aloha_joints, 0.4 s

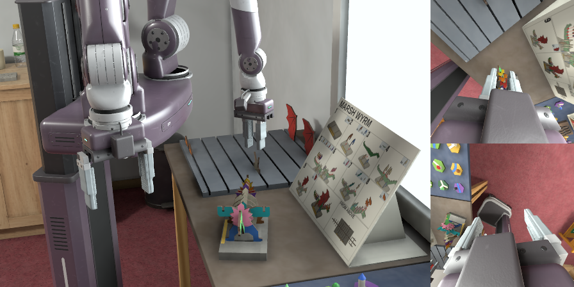R joints 67 15 0 138 0 27 -23, 166 -440 288, 0 0 -100, -71 -71 0, 94. L joints -3 2 60 110 4 7 68, 296 172 155, 1 -1 -100, 93 -37 1, 26. Torso joints 763. Base. Camera 553 -1306 719, -23 91 -35, 97 23 -4
[-0.059, 0.034, 1.050, 1.922, 0.064, 0.123, 1.190, 0.28, 1.176, 0.268, -0.001, 2.403, 0.006, 0.471, -0.398, 1.00, 0.763, 0.000, 0.000, 0.000]

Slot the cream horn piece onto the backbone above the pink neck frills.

[0.238, 0.044, 1.034, 1.943, 0.015, 0.109, 1.255, 0.28, 1.175, 0.267, -0.001, 2.403, 0.005, 0.470, -0.397, 1.00, 0.763, 0.000, 0.000, 0.000]
